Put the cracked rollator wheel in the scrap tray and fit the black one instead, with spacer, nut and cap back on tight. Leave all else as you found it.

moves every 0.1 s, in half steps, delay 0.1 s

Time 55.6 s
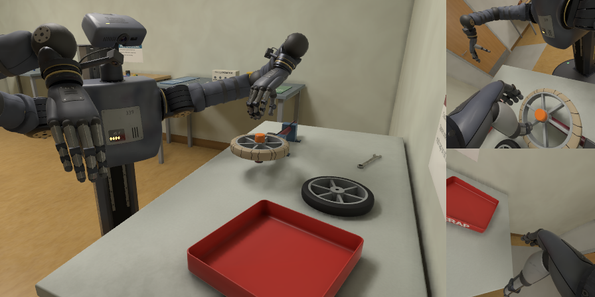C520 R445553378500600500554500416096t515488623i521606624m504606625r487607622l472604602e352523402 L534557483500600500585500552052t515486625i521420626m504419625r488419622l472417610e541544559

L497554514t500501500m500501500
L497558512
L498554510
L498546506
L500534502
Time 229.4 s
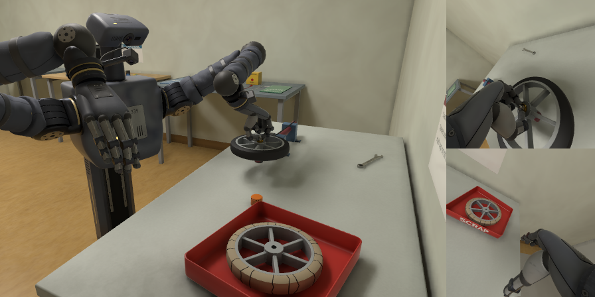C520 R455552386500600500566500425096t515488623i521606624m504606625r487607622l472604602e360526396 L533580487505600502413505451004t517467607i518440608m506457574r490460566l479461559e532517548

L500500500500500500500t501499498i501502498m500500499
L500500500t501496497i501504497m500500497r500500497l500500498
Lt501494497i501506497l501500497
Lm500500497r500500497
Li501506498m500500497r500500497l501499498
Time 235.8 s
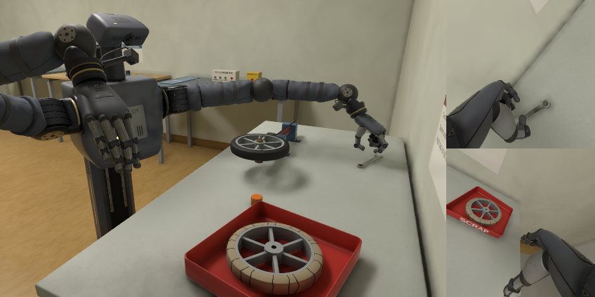C520 R455552386500600500566500425096t515488623i521606624m504606625r487607622l472604602e360526396 L633597505504600496432505573018t517476607i517430607m507457575r490460566l479461560e542550552

L489512487
L479520481500502500500
L471526473500504500500e497498524
L469530473e499496520
L473532475498502500500e497502518
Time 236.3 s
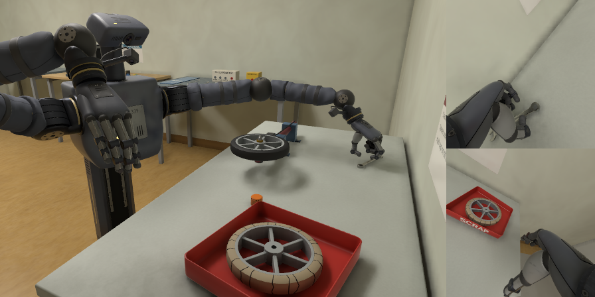C520 R455552386500600500566500425096t515488623i521606624m504606625r487607622l472604602e360525396 L627603499504600497433505574018t517476607i517430607m507456575r490460566l479461560e541550558

L483530483e500504508
L490528492e502508502
L496518496
L498512500
hold
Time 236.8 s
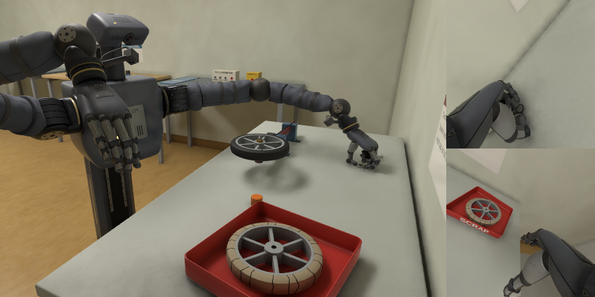C520 R455552386500600500566500425096t515488623i521606624m504606625r487607622l472604602e360525395 L624609497504600496434506575017t517476606i517430607m507456575r490460566l479461560e541551559

hold
Lt501496500i500504500
Li500505500
Lt501496501
Li501505500
Lt501498501i501505500
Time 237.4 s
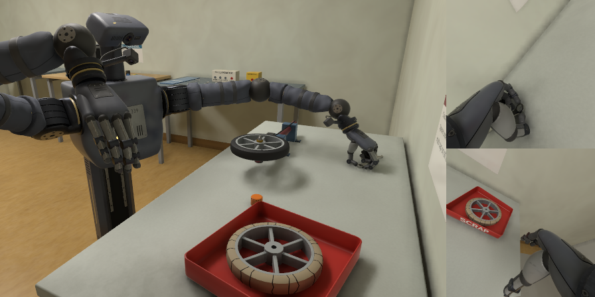C520 R455552386500600500566500425096t515488623i521606624m504606625r487607622l472604602e360525395 L624609497504600496434506575012t517473605i517435608m507457575r490460566l479461560e541552559

Lt501498500i501505500
Lt501497500i500505500
Lt501500500i499500500
Lt501493497i501507496m500500498r500500498l500500498
Lt502484493i503515491m500500497r500500497
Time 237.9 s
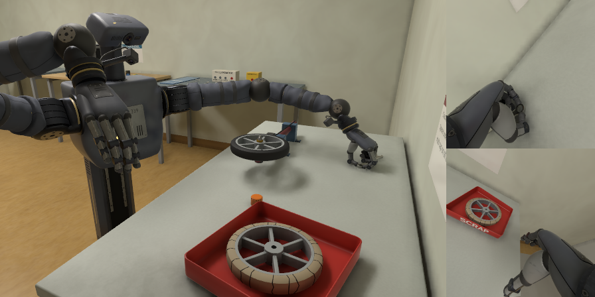C520 R455552386500600500566500425096t515488623i521606624m504606625r487607622l472604602e360525395 L624609497504600496434506575008t517470606i518440608m507456575r490460566l479461560e541552559

Lt502479490i504520487m500500497r500500497l501500497
Li504520486m500500497r500500497
Lt502478488i503522485m500500497r500500497l501499497
L502506500m500500497r500500497
Lm500500497r500500497l500500498
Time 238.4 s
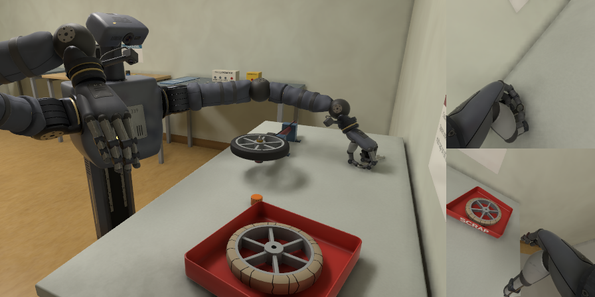C520 R454552386500600500566500425096t515488623i521606624m504606625r487607622l472604602e360525395 L624609496504600495434506575006t517469606i518439608m507456570r490460562l479461556e541552559

Lm500500497r500500497l500500498
L502504500
L502498500i505523484m500500497r500499498l500499498
L502482500
L500462500
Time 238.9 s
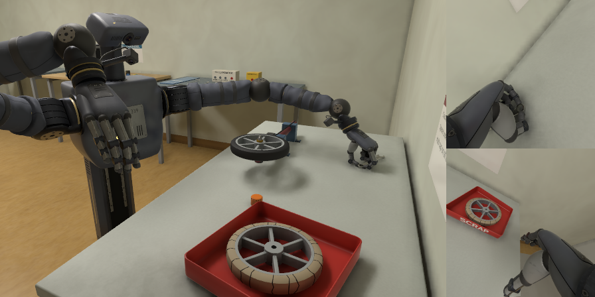C520 R455552386500600500566500425096t515488623i521606624m504606625r487607622l472604602e360525395 L624609496504600496434506575006t517468607i518439608m507456566r490460558l479460553e541552559

L498440502m500499498r499499499l500499499
L494426500500502500500
L482426497502506500500
L464432494502510500500t503478486r500498499e489466523
L440444493500516500500
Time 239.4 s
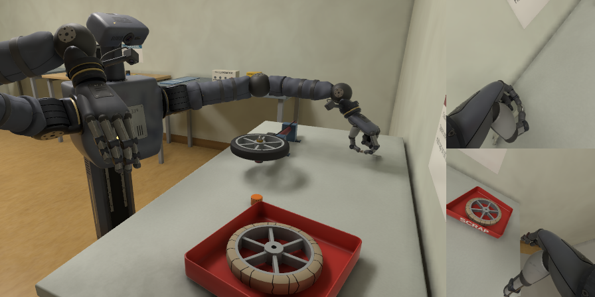C520 R455553386500600500566500425096t515488623i521606624m504606625r487607622l472604602e360526395 L621592496504600496436505577006t518469607i518440608m507455563r490459557l478458552e540544563

L418454488500522500500
L408460488500526500500
L405462485500528502500
L403462483500528502500
L401462483500528500500
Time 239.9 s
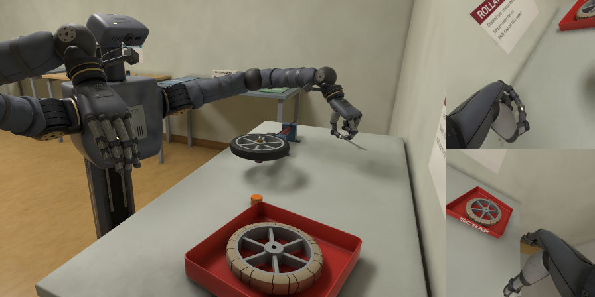C520 R455552386500600500566500425096t515488623i521606624m504606625r487607622l472604602e360526396 L601580493503600495452505588006t519469607i518440608m507455563r490457556l478458551e536543575

L401462485500528500500
L401464485500528502500e489496522
L401466485500526502500
L401468485500526502500
L401476485500528502500
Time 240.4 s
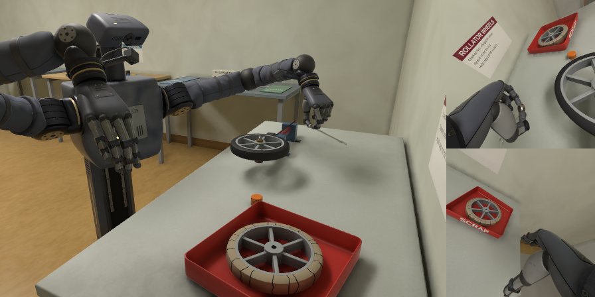C520 R455552386500600500566500425096t515488623i521606624m504606625r487607622l472604602e361526396 L573570489502600495476506597006t519469607i518440608m507455563r490457556l478458551e532544583

L403486483500526500500t500478485l500500499
L411500486500520500500
L422512490500514502500
L438522495
L450528498
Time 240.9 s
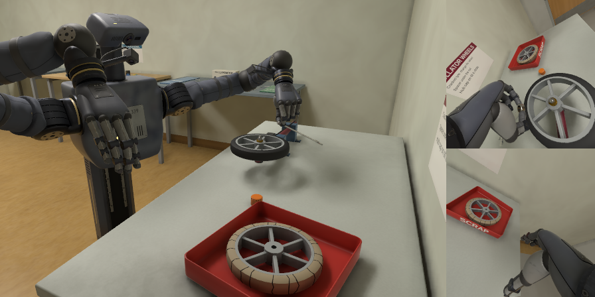C520 R455552386500600500566500425096t515488623i521606624m504606625r487607622l472604602e360526396 L548568486501600494497506600006t518469607i518440608m507455563r490457556l478458551e531546586

L466524500
L478514499
hold
L498502500
hold
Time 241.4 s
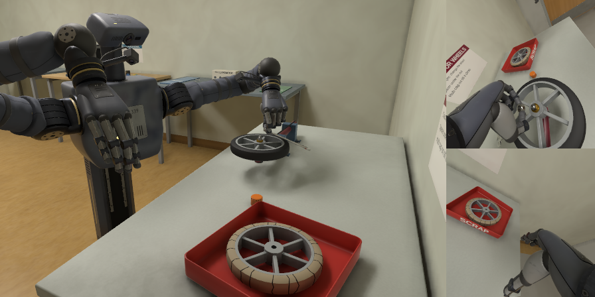C520 R455552386500600500566500425096t515488623i521606624m504606625r487607622l472604602e360526396 L540573486500600494497506600006t518468607i518440609m507455563r490457556l478458551e530549588

hold
hold
L490500500508498500500
L482502497514496501500
L478506497518492501500e507472480
L478512497518492501500
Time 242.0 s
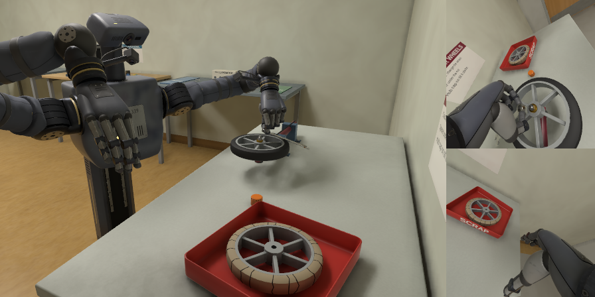C520 R455552386500600500566500425096t515488623i521606624m504606625r487607622l472604602e360526396 L538574486500600500496500600006t518468607i518440609m507455563r490457556l478458551e531547586

L484512497512494501500
L494514500
L502510500
L506506498
L504508498
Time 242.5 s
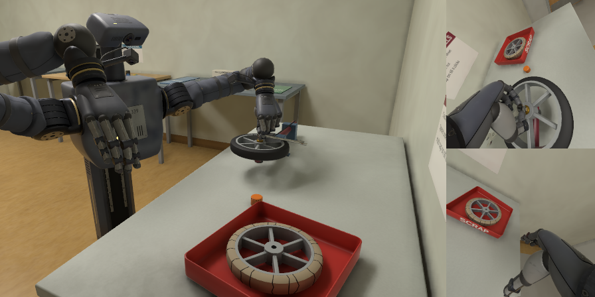C520 R455552386500600500566500425096t515488623i521606624m504606625r487607622l472604602e360526396 L535577486499600509491491599006t518468607i518440609m507455563r490457556l478458551e532543583

L500510500
L498508502
L498504502500498500500
L494504502500488500500
L492504504500480500500
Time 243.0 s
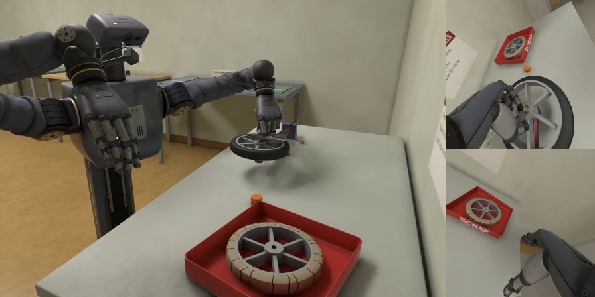C520 R455552386500600500566500425096t515488623i521606624m504606625r487607622l472604602e360526396 L535578486499600508489492599006t517468607i518439609m507455563r490457556l478458551e532544584

L494504504500496500500
L496502502500516500500
L498502502500528498500
L498500502498528494500
L498500502494512492500
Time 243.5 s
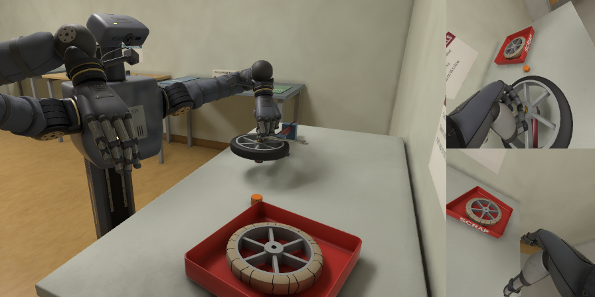C520 R455553386500600500566500425096t515488623i521606624m504606625r487607622l472604602e360526396 L534579486502600508496492600006t517468607i518439609m507455563r490457556l478458551e532545584

L496502502492492490500
L498502502492478490500
L498502502494474490500
L500502500495488488500
L502504500495506488500
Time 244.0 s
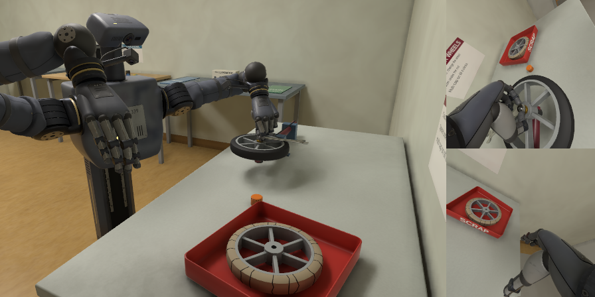C520 R455552386500600500566500425096t515488623i521606624m504606625r487607622l472604602e360526396 L534579486510599503485498599006t516468607i518439609m507455563r490457556l478458551e530547586

L502504500494514490500
L502504500496516494500
L504504500498508498500
L502504500498498500500
hold
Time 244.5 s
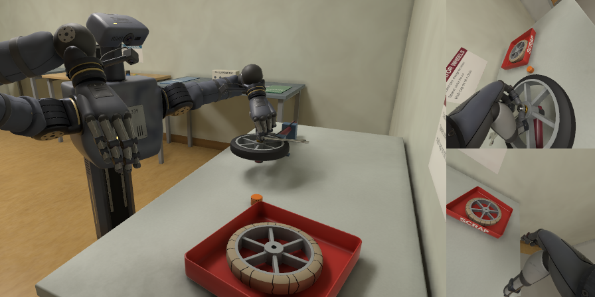C520 R455552386500600500566500425096t515488623i521606624m504606625r487607622l472604602e360526396 L535579486517598498494503600006t518468607i518439609m507455563r490457556l478458551e529549589

L502502500500498500500
hold
Lt500479485
Lt500483489i504519488
Lt500494497i501507497
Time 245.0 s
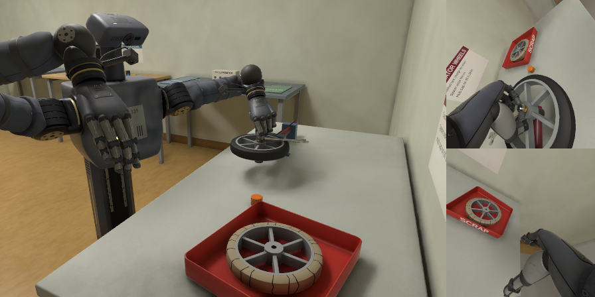C520 R455552386500600500566500425096t515488623i521606624m504606625r487607622l472604602e360526396 L535579486518598498492504600006t517468607i518439609m507455563r490457556l478458551e529549589

Lt500501500i500499500
Lt500503500i500498500
Lt500504501i500497500
L502502498t500505500i500496500
Lt500505500i499494499m500501505r500502503l501501504
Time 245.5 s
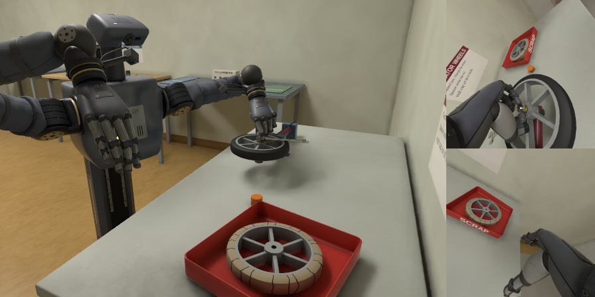C520 R455552386500600500566500425096t515488623i521606624m504606625r487607622l472604602e360526396 L535580486517598498492504600012t517472608i518436609m507455563r490457556l478458551e529549589

Lt500502499m500502507r500503504l500501503
Lm500502507r500501505l501502505
Lm500500506r500501503l500501503
Lt499504500i500496500m500499504
L502494502t498510501i499490499m499499503r500500502l500500502
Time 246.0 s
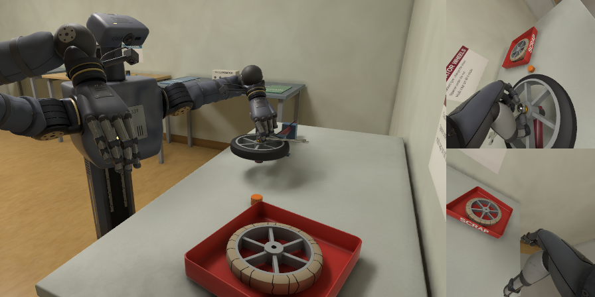C520 R455552386500600500566500425096t515488623i521606624m504606625r487607622l472604602e360526396 L535580485517598498492504600016t517475607i517431608m507457572r490460561l478461556e529549589

L506486502r500500502
L524480503502500504500t499506500m500500501r500500502l501500502
L546476504502500508500r500500502l501500502
L568478507501500512500r500500502
L582480508501500514500r500500502e505482488
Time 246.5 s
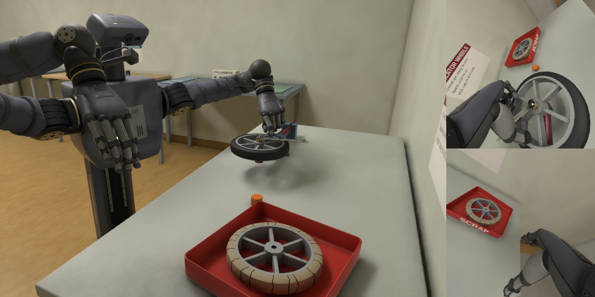C520 R455552386500600500566500425096t515488623i521606624m504606625r487607622l472604602e360526396 L544575487512599499491502600031t516485607i516421607m506457574r490460565l479461559e530548587

L586482510501500514500
L580486510501500512500
L562502507502500510500
L544516504500500508500
L522522503
